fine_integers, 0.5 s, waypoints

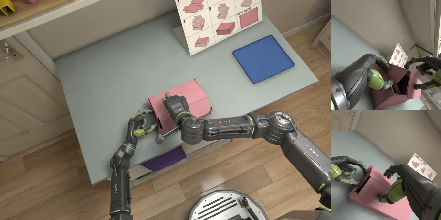R 573 62 997, 27 0 -96, 96 -1 27, 61, tips 15 9 124, 23 84 125, 7 84 125, -10 40 66, -21 39 60. L 598 140 939, 4 -100 -1, -99 -4 -15, 37, tips 17 -22 125, 23 -73 125, 6 -75 126, -10 -40 66, -22 -39 60. Base. Camera 227 152 1867, 38 -8 -92, -40 -91 -9
57320,6169,99664,20880,20581,2883,6054,1451,869,12429,2344,8402,12537,672,8445,12483,-997,3979,6640,-2117,3921,5983,59800,14014,93929,11724,-13067,13481,3715,1715,-2182,12452,2340,-7324,12511,649,-7470,12562,-974,-4035,6615,-2166,-3872,5989,0,0,0

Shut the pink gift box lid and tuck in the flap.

58699,6076,99457,20882,20507,2887,4654,1466,1345,12430,2342,8343,12536,677,8464,12486,-1003,3979,6649,-2059,3935,5994,59481,13932,92680,11953,-13079,13294,3697,671,-1994,12346,2336,-7251,12523,356,-6906,12465,-977,-4040,6618,-2148,-3865,5989,-1,3,2
